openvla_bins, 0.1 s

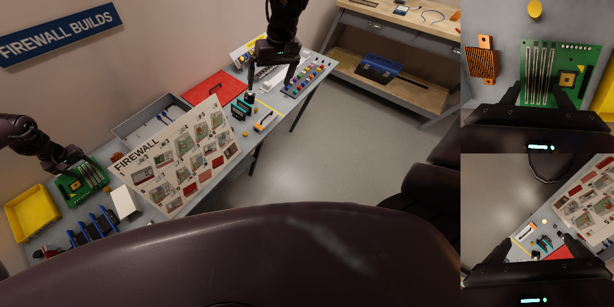R 123 -224 504, 0 49 87, -99 14 -8, 110. L -616 68 669, 0 49 87, -68 64 -36, 66. Base. Camera 670, 0 -49 -87

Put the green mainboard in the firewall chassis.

128 128 128 128 128 128 255 128 131 133 128 128 128 154 128 128 128
